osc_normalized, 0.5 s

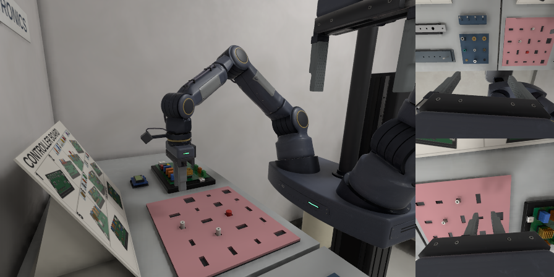R 551 -71 83, 0 0 -100, 10 -100 0, 28. L 392 290 358, 0 0 -100, 0 -100 0, 110. Base. Camera 686 510 347, -35 -91 -21, -94 35 1

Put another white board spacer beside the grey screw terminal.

[0.076, 0.464, -0.196, 0.000, 0.000, 0.000, 0.49, 0.000, 0.006, -0.001, 0.000, 0.000, 0.000, -1.00, 0.000, 0.000, 0.000]
